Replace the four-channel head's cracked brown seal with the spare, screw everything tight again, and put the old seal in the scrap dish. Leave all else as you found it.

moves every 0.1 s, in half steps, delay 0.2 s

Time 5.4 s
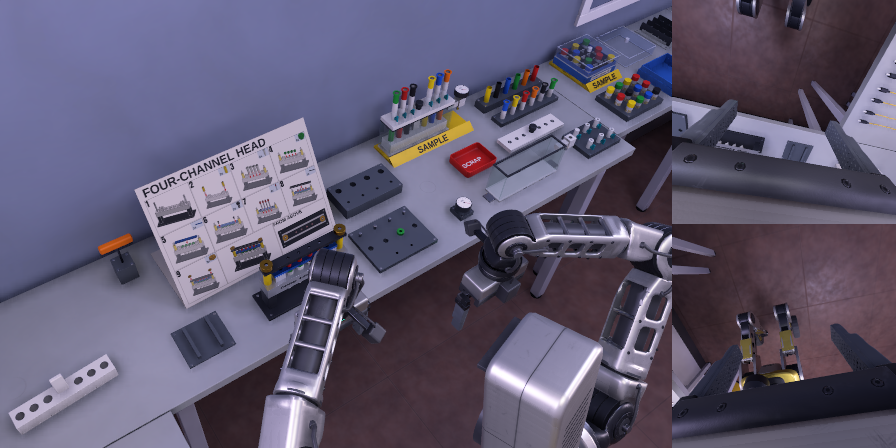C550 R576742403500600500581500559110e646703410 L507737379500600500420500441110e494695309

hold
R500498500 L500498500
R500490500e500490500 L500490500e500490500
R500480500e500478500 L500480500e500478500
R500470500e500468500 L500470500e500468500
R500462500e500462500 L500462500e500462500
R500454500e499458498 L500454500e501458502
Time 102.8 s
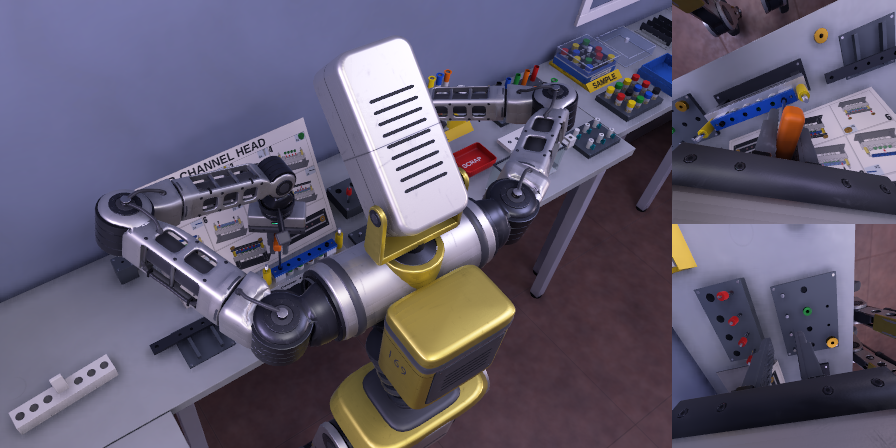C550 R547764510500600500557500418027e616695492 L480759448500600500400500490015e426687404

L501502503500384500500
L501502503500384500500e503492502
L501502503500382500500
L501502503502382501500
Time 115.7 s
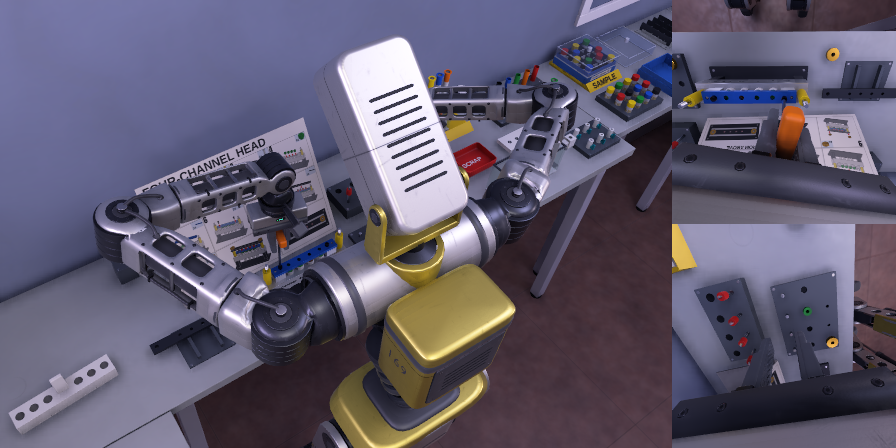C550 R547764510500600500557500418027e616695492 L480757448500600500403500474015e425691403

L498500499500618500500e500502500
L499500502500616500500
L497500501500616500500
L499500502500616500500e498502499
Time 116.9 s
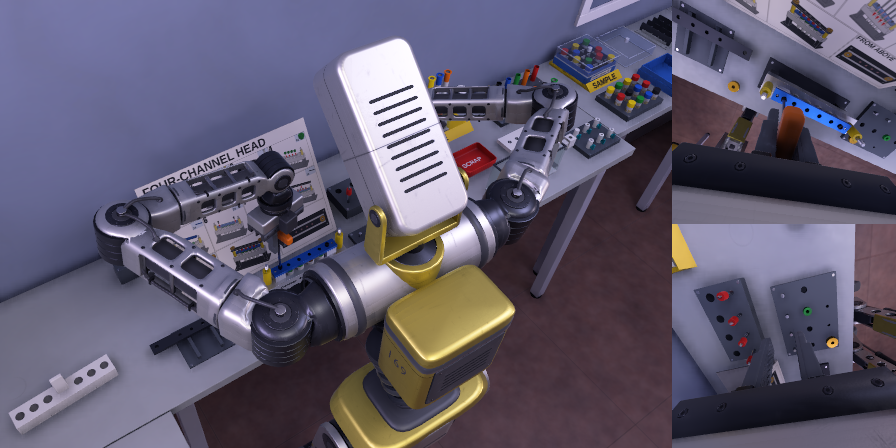C550 R547764510500600500557500418027e616695492 L479757449500600500581500559015e424692403

L502500501500608500500
L502506501500566500500
L500512500500524500500
L500510500
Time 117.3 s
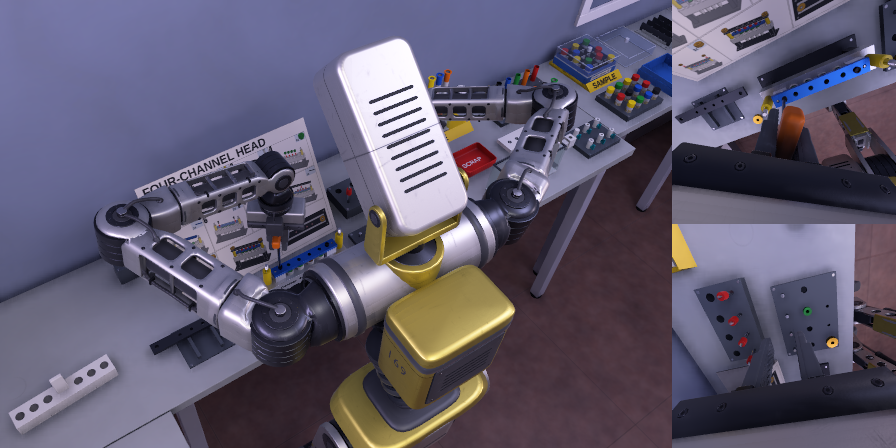C550 R547764510500600500557500418027e616695492 L480757449500600500599500488015e424693403

hold
hold
L497502501500452500500e502496501
L497502501500406500500
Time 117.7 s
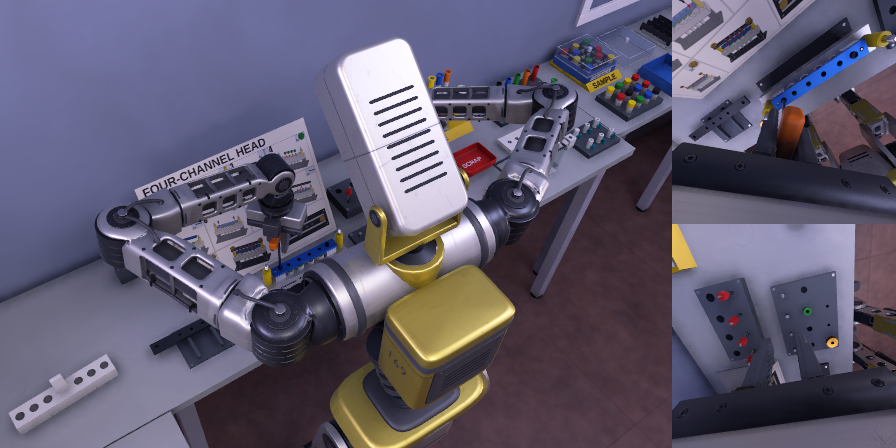C550 R547764510500600500557500418027e616695492 L480758449500600500597500477015e424695404

L498502499500390500500
L498502499499388502500e500496500
L498502499499388502500
L499502497500390500500
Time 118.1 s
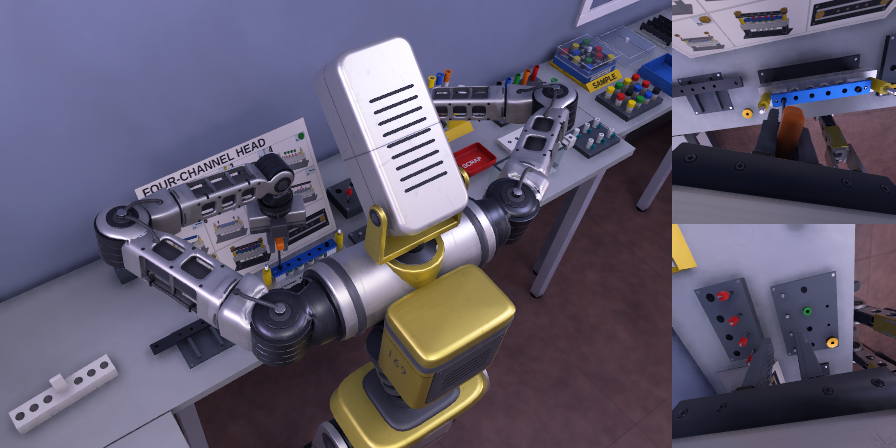C550 R547764510500600500557500418027e616695492 L480758449500600500595500532015e424694403

L499502497502390501500e498496496
L499502497500388500500
L499502497500388500500
L501502498500390500500
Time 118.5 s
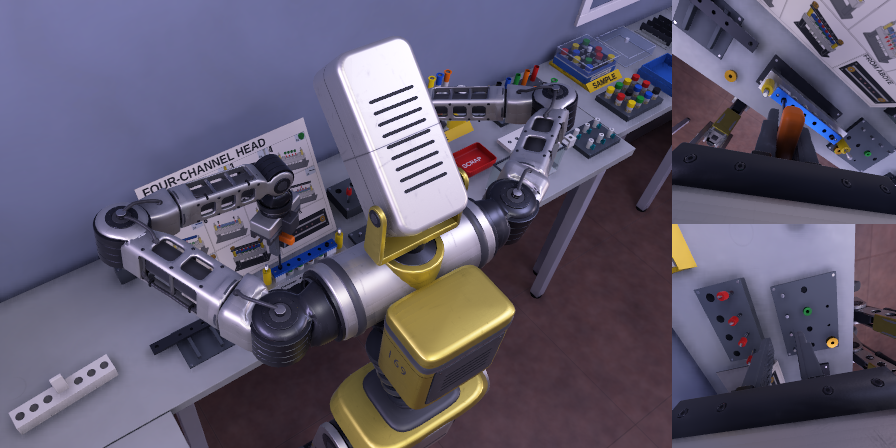C550 R547764510500600500557500418027e616695492 L479758448500600500539500592015e424693403

L501502498500390500500e500496500
L501502498500390500500
L503502499500390500500
L503502499500388500500
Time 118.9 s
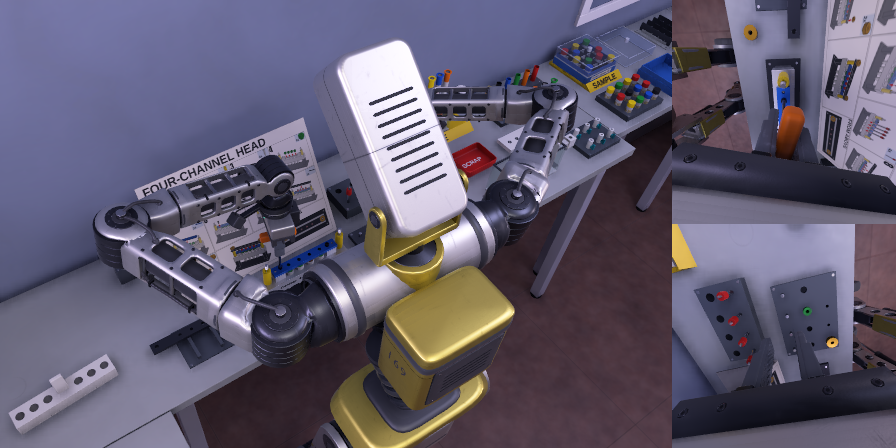C550 R547764510500600500557500418027e616696492 L480758448500600500457500590015e424693403

L503502499500388500500e502496504
L502502501500390500500
L502502501500390500500
L503502502500390500500e502498504
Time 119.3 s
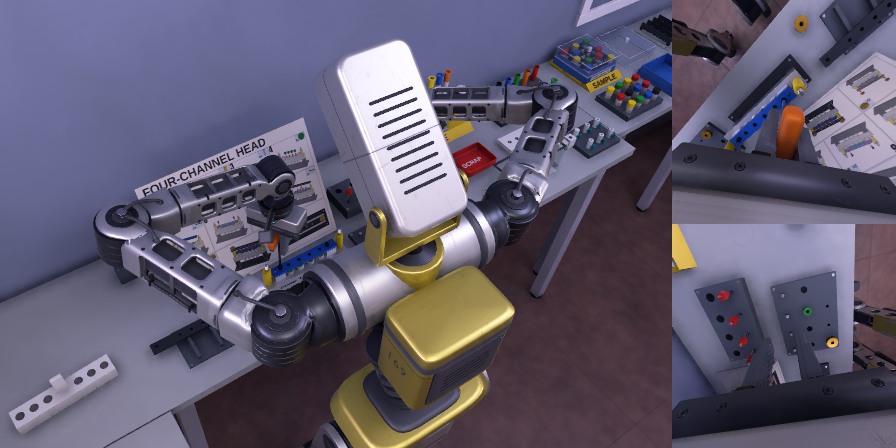C550 R547764510500600500557500418027e616695492 L480758448500600500402500517015e424693403

L502502501500390500500
L501502503500390500500
R500500500 L501502503500388500500e498498499
L501502503502388501500
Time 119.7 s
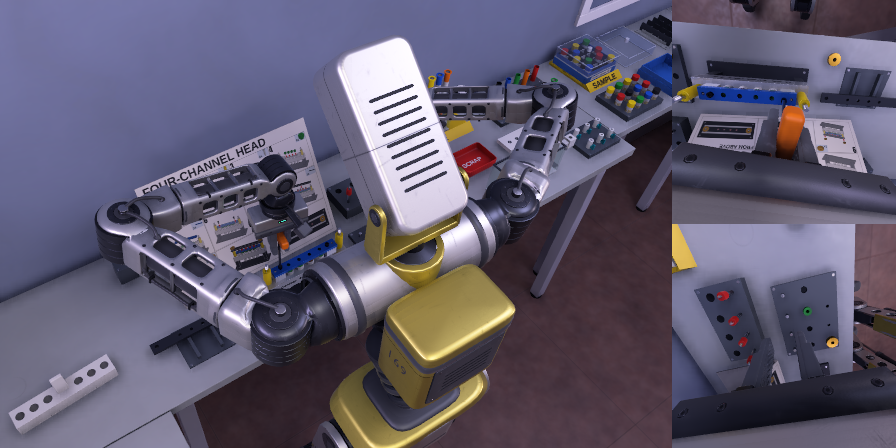C550 R547764510500600500557500418027e616695492 L481758448500600500415500447015e425692404

L501502503502390501500
L498502503500398500500
L498502503500436500500e500496500
L499502502500476500500
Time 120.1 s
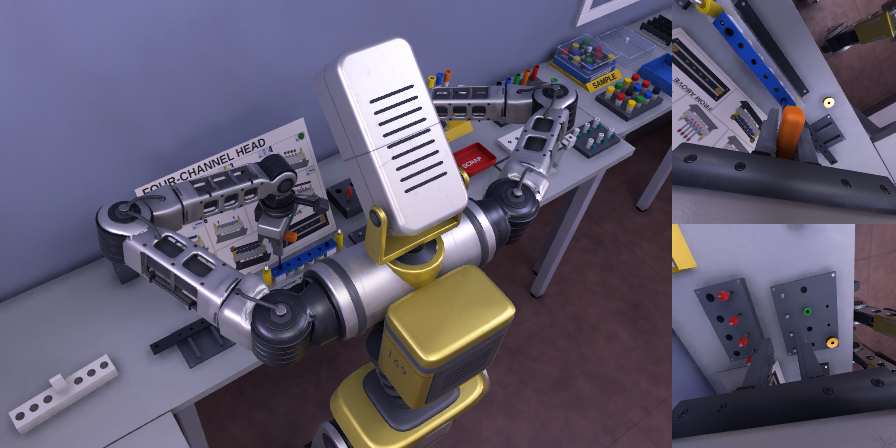C550 R547764510500600500557500418027e616695492 L481758448500600500483500401015e425692404

hold
L500502500
L500500500
L500492500
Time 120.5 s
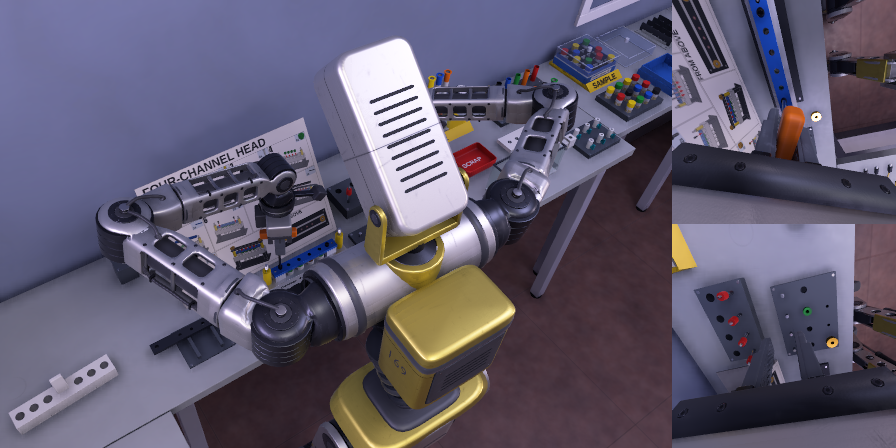C550 R547764510500600500557500418027e616695492 L481758449500600499513499401015e425692404

L500482500
L500476500
L502476501500506500500
L505478503500530500500
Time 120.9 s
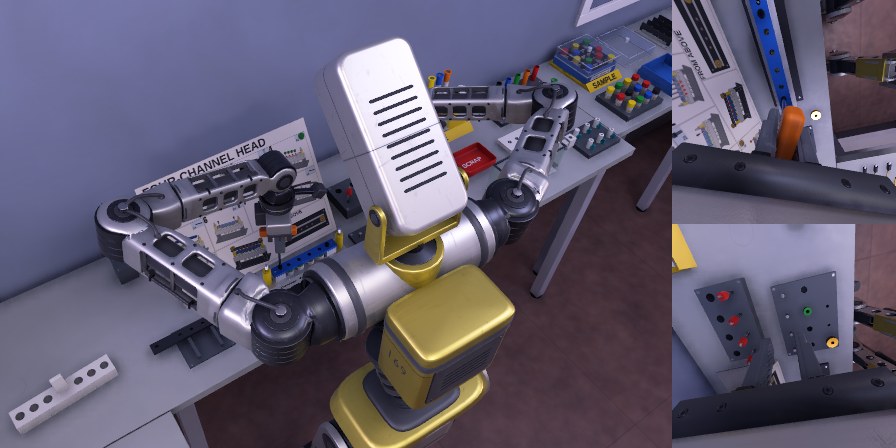C550 R547764510500600500557500418027e616695492 L481756449500600500512500401015e425691404

L509480508500558500500
L514488512500582500500
L518498512500598500500e513502521
L519500515500604500500e514500522
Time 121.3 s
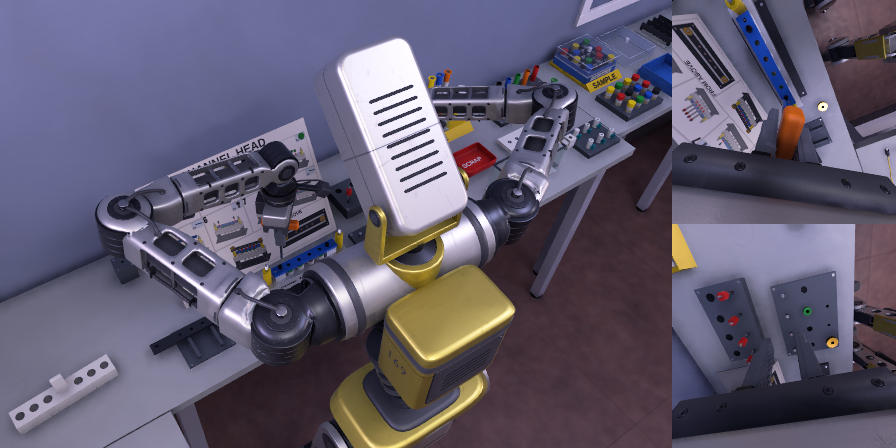C550 R547764510500600500557500418027e616695492 L483751450500600500472500404015e426690406

L519500515500604500500e514502522
L518500512500606500500e510506517
L518500512501606498500e514508519
L519500515500606500500e512506518
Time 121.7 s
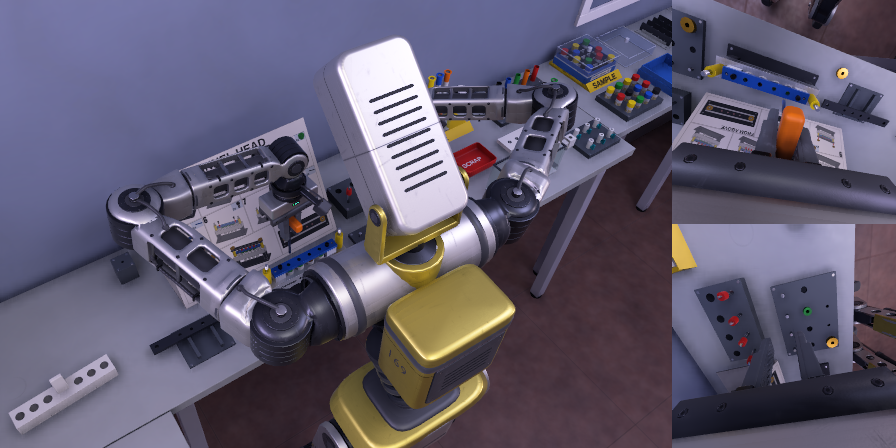C550 R547764510500600500557500418027e616695492 L487751453500600500412500453015e429690410

L519500515500606500500e515504520
L517500514500606500500e513504516
L517500514500606500500
L518500512500606500500
